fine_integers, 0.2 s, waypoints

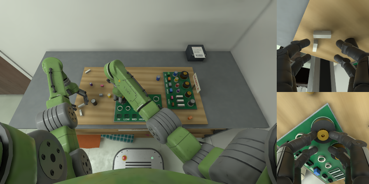R 447 90 61, -4 -6 -100, 85 -53 0, 23, tips 18 -19 147, 18 20 147, -18 18 147, -18 -19 146. L 407 350 57, -37 -24 -90, 54 -84 0, 52, tips 18 34 146, 18 -34 147, -18 -34 147, -18 34 147. Base. Head 0 60. Camera 100 2 744, 50 0 -87, 0 -100 0
44748,9045,6126,27233,15024,-935,2276,1848,-1885,14670,1842,1991,14651,-1842,1837,14668,-1842,-1888,14629,40718,34957,5683,28231,8275,-6485,5167,1817,3381,14632,1842,-3386,14654,-1842,-3402,14661,-1842,3369,14677,0,0,0,15,10493

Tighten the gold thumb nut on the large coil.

44195,9561,6040,30012,8643,-1041,247,1847,265,13655,1842,-1005,13190,-1842,-1166,13135,-1842,1004,13201,40719,34966,5677,28230,8276,-6485,5132,1817,3399,14629,1842,-3355,14649,-1842,-3377,14658,-1842,3424,14670,1,0,3,17,10493
